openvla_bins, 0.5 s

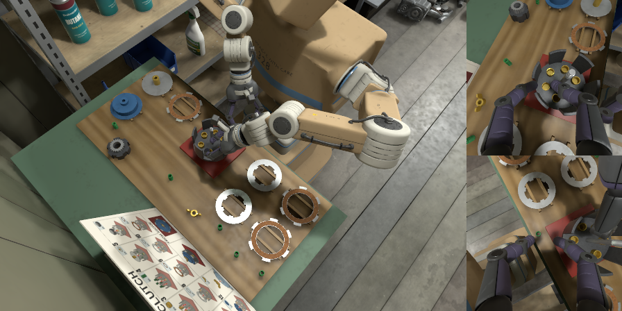R 37 -96 1000, 10 77 62, -96 25 -15, 30, tips 0 -24 146, 0 23 146. L -66 -30 965, -58 13 80, 39 -82 42, 21, tips 0 19 146, 0 -19 147. Base. Camera 970, 2 -44 -90

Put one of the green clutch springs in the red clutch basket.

140 147 148 118 131 127 61 128 128 128 128 128 128 155 174 72 128 114 88 61 128 130 128 128 126 128 128 128 128
